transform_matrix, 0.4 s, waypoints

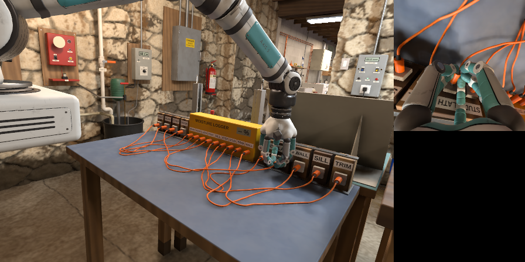R 703 -235 808, 5 1 -100, 53 85 3, 12, tips 0 -15 145, 15 -4 145, 7 8 143, -5 16 146, -17 -8 147. Base. Camera 4 -519 1074, 72 65 -24, 68 -74 6
matrix: -0.847 0.530 0.052 0.703 0.531 0.848 0.006 -0.235 -0.041 0.033 -0.999 0.808; gripper: 0.012; thumb: 0.000 -0.015 0.145; index: 0.015 -0.004 0.145; middle: 0.007 0.008 0.143; ring: -0.005 0.016 0.146; little: -0.017 -0.008 0.147
base: 0.000 0.000 0.000

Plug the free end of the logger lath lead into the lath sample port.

matrix: -0.899 0.421 0.121 0.690 0.424 0.906 -0.002 -0.237 -0.111 0.049 -0.993 0.821; gripper: 0.028; thumb: 0.000 -0.022 0.146; index: 0.022 -0.007 0.147; middle: 0.013 0.018 0.146; ring: -0.013 0.019 0.147; little: -0.021 -0.007 0.147
